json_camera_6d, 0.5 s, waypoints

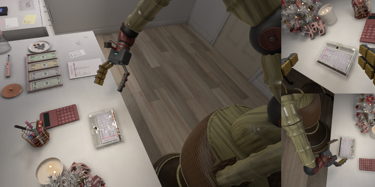R -144 -25 724, -34 94 -5, -76 -24 60, 132. Camera 767, 11 -61 -78
{"arm": {"position": [-0.144, -0.025, 0.724], "rotation": [-0.555, -0.244, -0.795, -0.759, -0.242, 0.604], "gripper": 0.132}}

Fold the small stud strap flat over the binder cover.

{"done": true}
